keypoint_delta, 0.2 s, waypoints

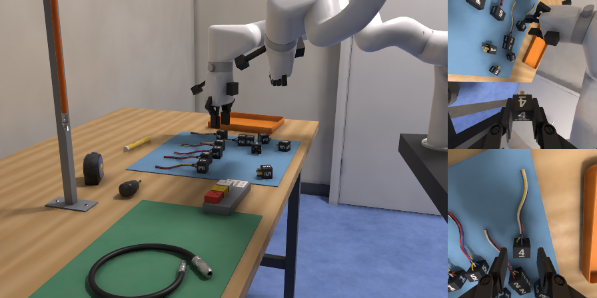R -10 348 1420, 0 100 0, 58 0 82, 44. L 138 175 1203, 5 64 76, -19 -74 64, 27. Camera 415, 0 30 95, 100 0 0

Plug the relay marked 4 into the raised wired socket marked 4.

R499522499501500499501500499 L500500500506521483495481517
